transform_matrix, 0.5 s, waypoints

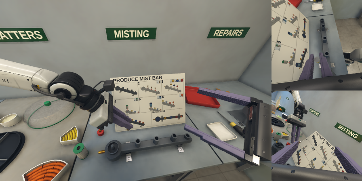R 396 -108 291, 38 92 -7, 85 -32 43, 128. L 370 113 163, 27 -52 -81, -89 -46 0, 19. Base. Head 15 36. Camera 154 23 504, 78 21 -59, 26 -96 0
right matrix: -0.370 0.848 0.379 0.396 0.221 -0.316 0.923 -0.108 0.902 0.425 -0.070 0.291; gripper: 0.128
left matrix: 0.374 -0.888 0.267 0.370 -0.720 -0.459 -0.520 0.113 0.584 0.002 -0.811 0.163; gripper: 0.019
base: 0.000 0.000 0.000
head: 0.266 0.626

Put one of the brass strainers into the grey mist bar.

right matrix: -0.370 0.848 0.379 0.396 0.220 -0.316 0.923 -0.108 0.902 0.425 -0.070 0.290
left matrix: 0.155 -0.980 0.128 0.344 -0.763 -0.201 -0.615 0.064 0.628 -0.003 -0.778 0.153; gripper: 0.017
